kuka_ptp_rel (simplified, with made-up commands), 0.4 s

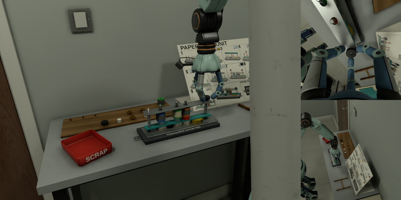R joints 7 20 119 1 33 50, 399 -50 108, -1 -1 -100, 55 -83 0, 34, tips 0 -25 147, 22 12 147, -21 13 146. Torso joints 271. Base. Camera -199 371 357, 89 -31 -34, -36 -93 -7

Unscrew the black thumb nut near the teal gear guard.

PTP_REL {A1 -0.01, A2 -0.08, A3 0.18, A4 -0.11, A5 -0.31, A6 50.35}
GRIP(33.7)
